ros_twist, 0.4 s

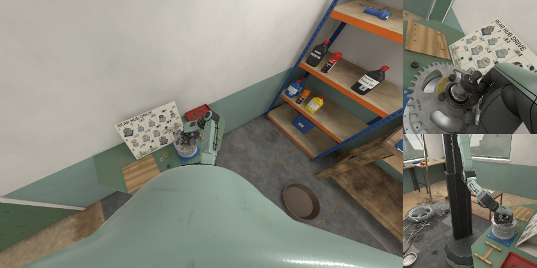R 608 49 139, 2 8 -100, 20 98 8, 4, tips 22 39 129, 24 74 130, 8 52 89, -13 49 79. Base. Head -3 58. Camera 99 -4 992, 53 -3 -85, -5 -100 0

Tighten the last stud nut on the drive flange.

twist: {linear: {x: -0.001, y: 0.000, z: 0.001}, angular: {x: 0.00, y: 0.00, z: 0.00}}
gripper: {position: 0.000}
thumb: {thumb_x: 0.000, thumb_y: 0.010, thumb_z: 0.000}
index: {index_x: 0.000, index_y: -0.013, index_z: 0.000}
middle: {middle_x: 0.000, middle_y: 0.000, middle_z: 0.000}
ring: {ring_x: 0.000, ring_y: 0.000, ring_z: 0.000}
cmd_vel: {linear: {x: 0.000, y: 0.000}, angular: {z: 0.000}}
head: {pan: 0.00, tilt: 0.00}
